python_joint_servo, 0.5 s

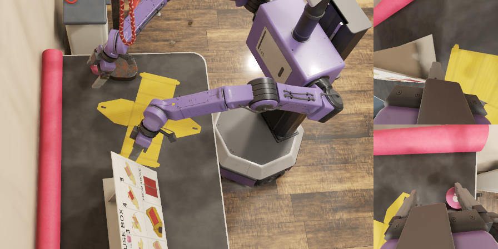R joints 110 28 54 62 -64 -64 61, 732 -255 61, 47 -8 -88, -17 -99 0, 93. L joints 124 -13 13 56 -22 -55 11, 724 117 87, 50 23 -84, -52 -69 -50, 0. Torso joints 588. Base. Camera 945 648 1654, -26 -33 -91, -90 42 10
right.servo_j([1.919, 0.482, 0.947, 1.090, -1.113, -1.113, 1.068])
right.gripper.move(0.093)
left.servo_j([2.156, -0.225, 0.236, 0.971, -0.383, -0.957, 0.199])
left.gripper.move(0.000)
torso.move(0.588)
base.move(0.000, 0.000, 0.000)

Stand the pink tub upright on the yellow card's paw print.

right.servo_j([1.894, 0.473, 0.935, 1.074, -1.174, -1.075, 1.068])
right.gripper.move(0.052)
left.servo_j([2.120, -0.226, 0.238, 0.916, -0.374, -0.987, 0.191])
torso.move(0.586)
